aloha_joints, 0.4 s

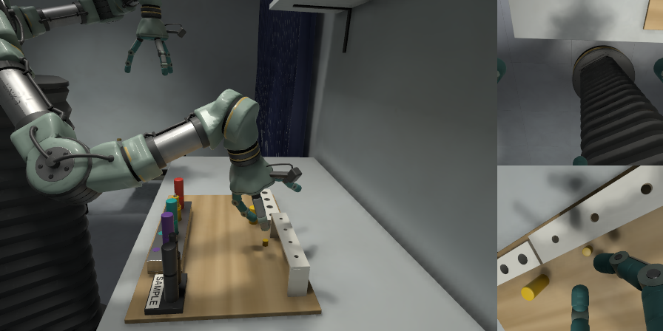R joints 13 46 18 86 83 -114 -155, 457 -584 84, 34 -1 -94, -94 4 -34, 86, tips 0 -106 132, 20 12 147, -20 12 146. L joints 106 10 -85 92 -114 119 -46, 452 -25 360, 0 0 -100, 0 -100 0, 142, tips 0 82 147, 71 -41 147, -71 -41 147. Torso joints 481. Base. Camera 76 -1011 400, 58 74 -33, 79 -61 4
[1.850, 0.169, -1.488, 1.611, -1.994, 2.077, -0.804, 1.00, 0.000, 0.082, 0.147, 0.071, -0.041, 0.147, -0.071, -0.041, 0.147, 0.230, 0.805, 0.315, 1.505, 1.454, -1.997, -2.712, 0.60, 0.000, -0.106, 0.132, 0.020, 0.012, 0.147, -0.020, 0.012, 0.146, 0.481, 0.000, 0.000, 0.000]

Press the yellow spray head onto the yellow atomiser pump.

[1.850, 0.169, -1.488, 1.611, -1.994, 2.077, -0.804, 1.00, 0.000, 0.082, 0.147, 0.071, -0.041, 0.147, -0.071, -0.041, 0.147, 0.226, 0.792, 0.314, 1.491, 1.428, -1.974, -2.735, 0.65, 0.000, -0.118, 0.122, 0.020, 0.012, 0.147, -0.020, 0.012, 0.146, 0.481, 0.000, 0.000, 0.000]
